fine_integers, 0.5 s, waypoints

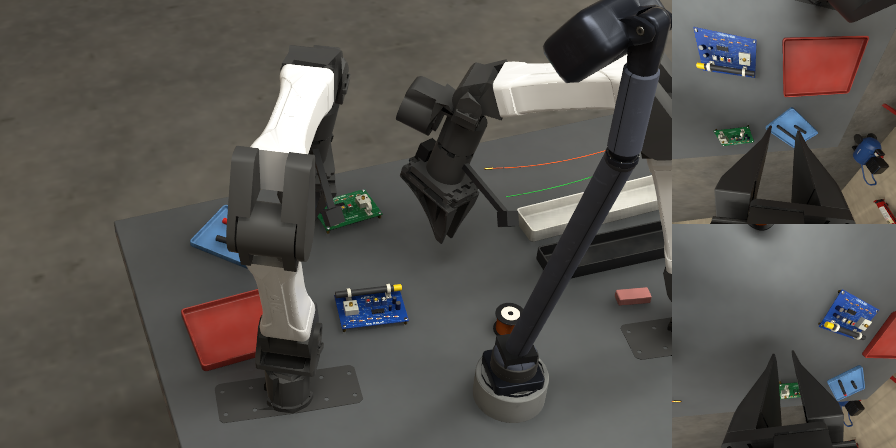R 251 27 934, 7 24 -97, -55 82 16, 21. L 236 251 1014, 20 13 -97, 4 99 14, 31. Camera -934 439 2064, 73 -15 -67, -19 -98 1
25103,2681,93380,-8460,28630,3225,2077,23577,25099,101442,850,29403,2007,3140

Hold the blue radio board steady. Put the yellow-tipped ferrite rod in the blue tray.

23057,4997,91939,-14644,22766,5858,2076,16430,20961,97380,772,26266,827,3141
